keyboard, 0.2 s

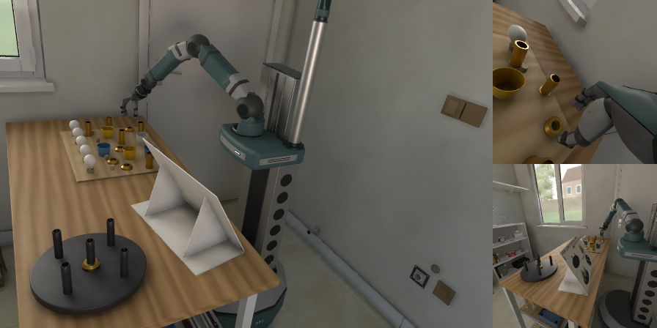R -502 704 1803, 0 100 0, -84 0 54, 58, tips 15 10 124, 21 83 125, 4 83 125. Base. Camera 796, 6 44 89, 99 -14 0

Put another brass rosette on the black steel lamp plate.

> a1 f8
